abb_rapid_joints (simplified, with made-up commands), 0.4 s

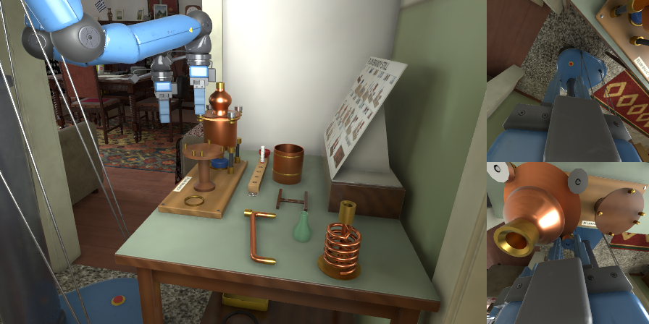R joints -47 19 84 0 -103 43, 403 127 990, 0 0 -100, 6 -100 0, 24. L joints 15 -25 120 0 -95 0, 274 266 931, 0 0 -100, 26 -97 0, 29. Torso joints 844. Base. Camera 473 -802 1176, 6 93 -35, 100 -6 2
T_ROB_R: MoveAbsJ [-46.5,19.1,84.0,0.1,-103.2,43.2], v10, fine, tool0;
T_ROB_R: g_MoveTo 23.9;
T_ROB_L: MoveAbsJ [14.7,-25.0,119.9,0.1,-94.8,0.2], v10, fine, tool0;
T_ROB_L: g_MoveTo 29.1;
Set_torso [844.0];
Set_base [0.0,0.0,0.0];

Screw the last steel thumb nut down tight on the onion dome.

T_ROB_R: MoveAbsJ [-46.4,19.1,83.9,0.2,-103.0,82.8], v10, fine, tool0;
T_ROB_R: g_MoveTo 0.0;
T_ROB_L: MoveAbsJ [14.7,-24.9,119.8,0.1,-94.8,0.2], v10, fine, tool0;
